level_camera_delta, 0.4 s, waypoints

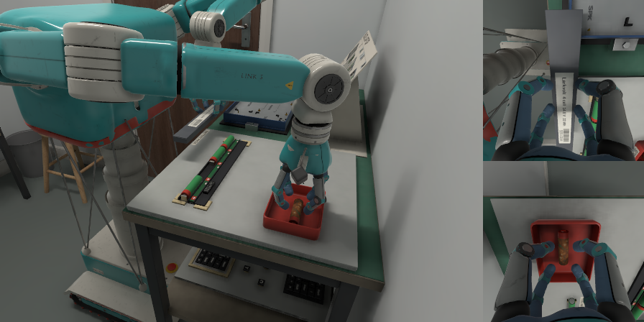R 113 329 412, 0 100 0, -45 0 89, 41, tips 0 -27 124, 28 0 123, 0 27 123, -27 0 123. L -81 305 784, 0 100 0, 90 0 44, 47, tips 0 32 123, 29 0 123, 0 -28 123, -33 0 123. Base. Camera 385, 1 52 85, 100 -3 0

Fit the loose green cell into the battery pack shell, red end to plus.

R510479548500500499501t500499500i500500500m500501500r500500500 L500500500500500500485t499468484i464508477m493536476r544507472 B500500500
